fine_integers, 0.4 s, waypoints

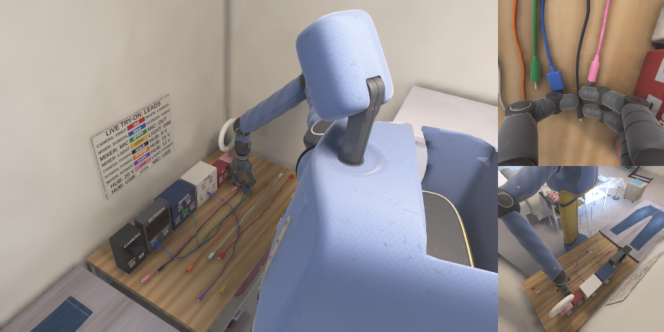R 477 -854 1, -1 -2 -100, 98 -20 0, 3, tips 0 -15 158, 15 6 159, -15 13 159. Base. Camera 96 514 1234, 19 -76 -61, -96 -28 4
47740,-85386,134,24268,19804,-227,250,0,-1532,15778,1517,599,15898,-1517,1338,15946,0,0,0

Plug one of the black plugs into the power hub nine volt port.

47689,-85431,750,24276,19795,-251,57,0,-1207,15707,1517,401,15850,-1517,1128,15865,2,-4,3
